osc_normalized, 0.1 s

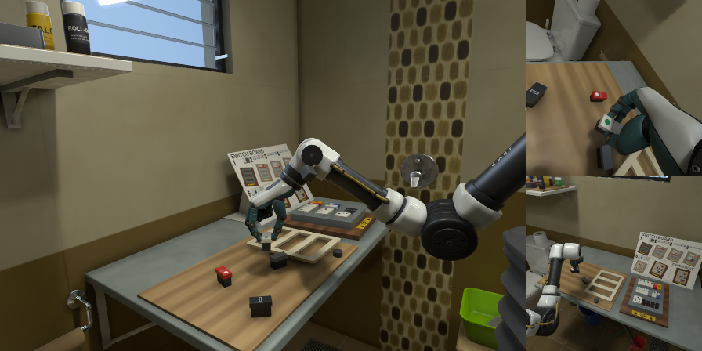R 565 -282 115, 5 1 -100, 97 24 5, 18, tips 15 31 124, 23 64 125, 6 64 124, -10 43 56, -22 41 51. Base. Camera 367 400 393, 28 -94 -18, -96 -27 -4

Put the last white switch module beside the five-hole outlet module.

[-0.055, -0.128, -0.002, 0.002, -0.001, -0.167, 0.94, 0.000, 0.000, 0.000, 0.000, 0.000, 0.000, 0.000, 0.000, 0.000, 0.000, 0.000, 0.000, 0.000, 0.000, 0.000, 0.000, 0.000, 0.000]
